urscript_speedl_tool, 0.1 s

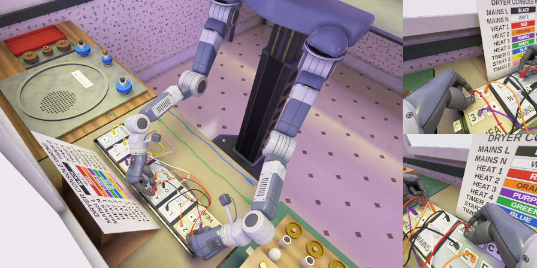R -117 848 420, 51 81 -31, -52 0 -85, 0, tips 15 37 125, 18 57 126, 7 45 63, -10 43 56, -22 41 51. L 28 845 273, -34 83 45, 78 -2 62, 0, tips 13 -38 125, 17 -58 127, 7 -45 63, -10 -43 56, -22 -42 51. Base. Camera 920, 5 78 63, 100 -7 0

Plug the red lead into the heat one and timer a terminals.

speedl(in_tool([0.012, 0.000, -0.016, 0.00, 0.00, 0.00]), a=5) # right
rq_move(255) # right
set_thumb([0.000, -0.090, 0.020]) # right
set_index([0.008, 0.070, 0.020]) # right
set_middle([0.000, 0.000, 0.000]) # right
set_ring([0.000, 0.000, 0.000]) # right
set_little([0.000, 0.000, 0.000]) # right
speedl(in_tool([-0.015, 0.003, 0.000, 0.00, 0.00, 0.00]), a=5) # left
rq_move(255) # left
set_thumb([-0.029, 0.099, 0.030]) # left
set_index([-0.001, -0.091, 0.030]) # left
set_middle([0.000, 0.000, 0.000]) # left
set_ring([0.000, 0.000, 0.000]) # left
set_little([0.000, 0.000, 0.000]) # left
set_base([0.000, 0.000, 0.00])
